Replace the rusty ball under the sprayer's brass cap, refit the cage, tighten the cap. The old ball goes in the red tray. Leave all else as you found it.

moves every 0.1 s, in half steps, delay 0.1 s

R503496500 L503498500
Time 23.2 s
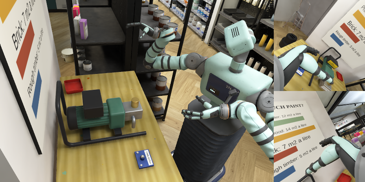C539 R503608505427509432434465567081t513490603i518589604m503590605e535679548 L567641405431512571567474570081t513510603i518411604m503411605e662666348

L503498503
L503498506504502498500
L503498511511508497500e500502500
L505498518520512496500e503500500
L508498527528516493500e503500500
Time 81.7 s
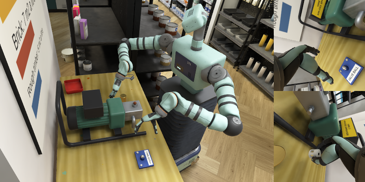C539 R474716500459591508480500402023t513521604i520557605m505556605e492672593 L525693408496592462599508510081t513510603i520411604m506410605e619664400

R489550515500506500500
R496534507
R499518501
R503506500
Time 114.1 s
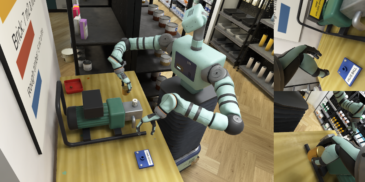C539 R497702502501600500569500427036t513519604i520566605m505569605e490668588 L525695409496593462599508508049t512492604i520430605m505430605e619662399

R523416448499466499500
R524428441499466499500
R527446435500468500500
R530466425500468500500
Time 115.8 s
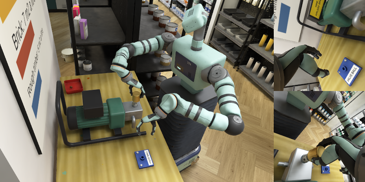C539 R511682464500600500598500479036t513519604i520566605m505569605e497653537 L525695408496593462599508508049t512492604i520430605m505430605e619662399

Rt503520494
R502494504
hold
hold
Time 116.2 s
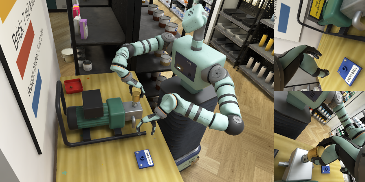C539 R511682465500600500598500478036t514519604i520566605m505569605e496653537 L525695408496593462599508508049t512492604i520430605m505430605e619662399

R500496506499498501500
R499498510499498504500
R498500511498500509500
R499502510
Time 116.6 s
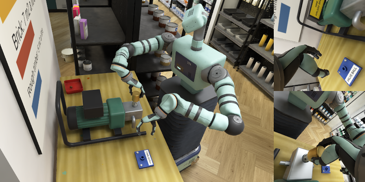C539 R511683465498600499598502479036t514519604i520566605m505569605e496653538 L525695408496593462599508508049t512492604i520430605m505430605e619662399

R500504506
R502506504
R502506504t501519495
R502506504
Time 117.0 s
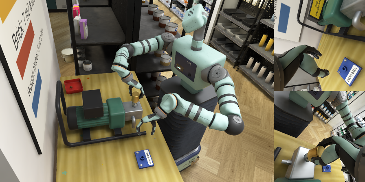C539 R511685466496600499598503479036t514519604i520566605m505569605e496655539 L525695408496593462599508508049t512492604i520430605m505430605e619662399

R502506504
R500506503
R500506503
R502506504
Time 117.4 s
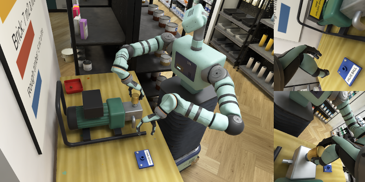C539 R510688466496600499598503479036t514519604i520566605m505568605e496656539 L525695408496593462599508508049t512492604i520430605m505430605e619662399

R503506503
R503506503
R502506504
R502506504
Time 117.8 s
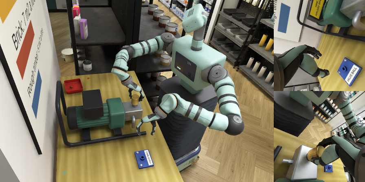C539 R511690466496600499598503479036t514519604i520566605m505568605e496658540 L525695408496593462599508508049t512492604i520430605m505430605e619662399

R502506504
R502506504
R500506503
R500506503
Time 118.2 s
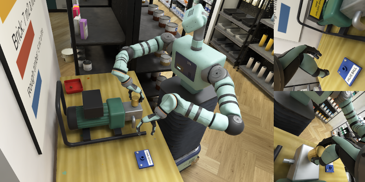C539 R511693466496600499598503479036t514519604i520566605m505569605e496660540 L525695408496593462599508508049t512492604i520430605m505430605e619662399

R502506504
R502506504
R500504503
R502494504
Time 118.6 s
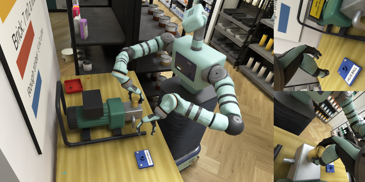C539 R511694466497600499598503479036t513519604i520565605m505568605e496661540 L525695408496593462599508508049t512492604i520430605m505430605e619662399

hold
hold
hold
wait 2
R502496504499522501500t501520494
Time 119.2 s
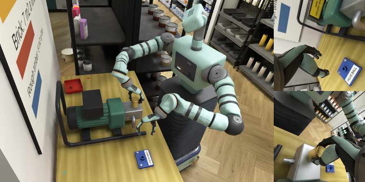C539 R511694466497600499598503479036t513518605i520565605m505568605e496661540 L525695408496593462599508508049t512492604i520430605m505430605e619662399

R502496504499548501500
R502496504500574500500
R502496504501594501500
R500498503500602500500
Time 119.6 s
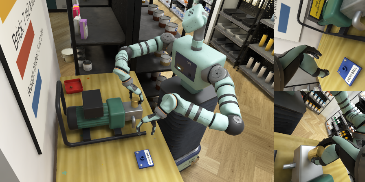C539 R511694466496600500585504448036t513519604i521565605m505568605e493663547 L525695408496593462599508508049t512492604i520430605m505430605e619662399

R500498503499606501500
R500496503500606500500e490472529
R499498501500604500500
R497498500500604500500
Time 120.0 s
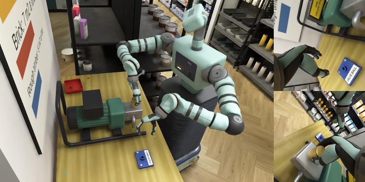C539 R512694466496600503532504405036t513520604i521566605m505569605e489659557 L526695408496593462599508508049t512492604i520430605m505430605e619662399

R497498500499606501500
R496498502499606501500
R494498503501606501500
R494498503501606501500
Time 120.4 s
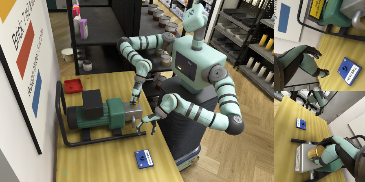C539 R512694465501600504446504416036t515519604i521566605m506569605e491649551 L525695408496593462599508508049t512492604i520430605m505430605e619662400

R494496503501602501500t498519495i497488499
R493496505501584501500
R493498507501560501500t498515496i498491499m500494499
R495498509501532501500t499506499i500498500m500499500
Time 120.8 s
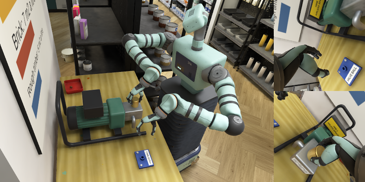C539 R512694464504600503406504467036t515518605i520566605m506568604e499635536 L525695408496593462599508508049t512492604i520430605m505430605e619662400

R495498512t500501500i501501500m500501500
R495498512t500500499i501502500m500502500
R495498509501498501500t499500500i500503500m500503500
R496496507501480501500t498500500i500503500m500504500
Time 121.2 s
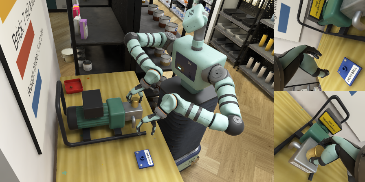C539 R512695465503600502401504486041t517515605i521567605m506568605e501632533 L525695408496593462599508508049t512492604i520430605m505430605e619662400

R499496504501456499500t498497500i500505500m500505500
R500498503501426499500t496494500i499502500
R500498503500404500500m500500501
R499498504500396500500t497497500m500498501
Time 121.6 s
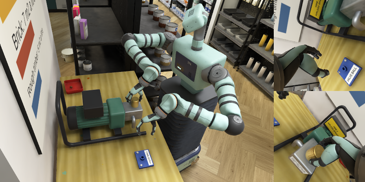C539 R511694465503600504411504455049t515511605i521571606m506573605e496638540 L525695408496593462599508508049t512492604i520430605m505430605e619662400

R499498504500394500500m500497501
R500498503499394501500m500498500
R500498503497396500500e491556540
R500498503499396499500
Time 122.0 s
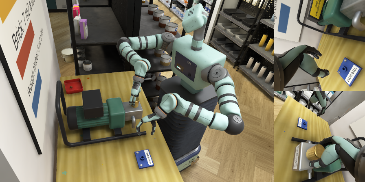C539 R511695466499600505469505405051t513508605i520571605m506571606e490652554 L525695409496593462599508508049t512492604i520430605m505430605e619662400

R500498503500396500500
R501496501500394500500
R501496501500394500500
R503498503499396499500
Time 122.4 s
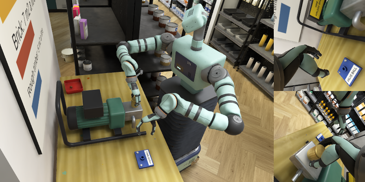C539 R511694466496600503547505412051t513508605i520571605m506571605e490660555 L525695408496593462599508508049t512492604i520430605m505430605e619662399

R503498503499398499500t500501500i500497500
R503496503500416500500t500504500i500495500
R503496503499442501500
R500496503499470501500t500504500i500495500
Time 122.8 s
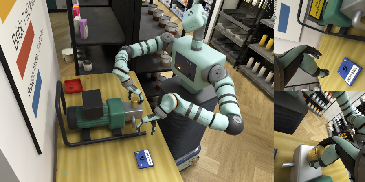C539 R511694465496600499594503466048t513509605i520568606m506571605e495661543 L525695408496593462599508508049t512492604i520430605m505430605e619662399

Rt500504500i500495500
Rt500504500i500499500
R502498504500500500500t500504500
Rt500504500
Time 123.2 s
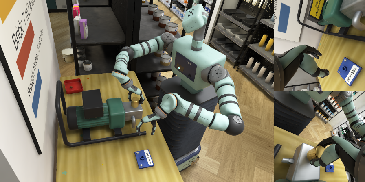C539 R511694465496600498598503479042t513514605i520566606m506571605e496660540 L525695408496593462599508508049t512492604i520430605m505430605e619662399

R500498503500512500500i499497500m500498500
R502498504501534501500t501510498i499493499m500494499
R502498504501560501500t501517496i499489498m500491498
R502498504500584500500t502520495i499488498m500491498
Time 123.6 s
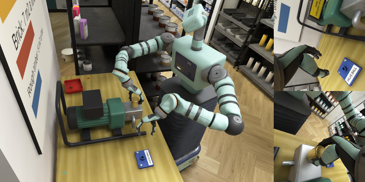C539 R511695465495600500592504462038t512516605i520565606m506568605e495661542 L525695408496593462599508508049t512492604i520430605m505430605e619662399

R502496504497600500500t502521495i499487498m499491499e479506562
R501496501497604500500i498487498
R501498501499604499500m500490498
R501498501500604500500
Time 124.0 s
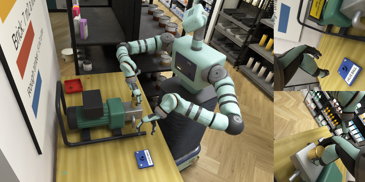C539 R512695466496600503542504409037t512517605i521565606m505568605e490661555 L525695408496593462599508508049t512492604i520430605m505430605e619662399

R500496500500604500500
R499496501500606500500e506462473
R499496501500606500500
R499498501499606501500
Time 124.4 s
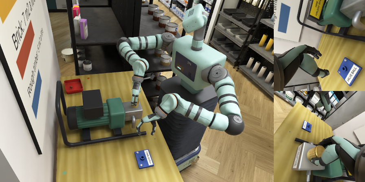C539 R512695465500600505464505407037t513517605i521565606m506567605e489651555 L525695408496593462599508508049t512492604i520430605m505430605e619662399

R499498501499604501500
R497496503500604500500
R497496503500594500500
R497496503499572501500
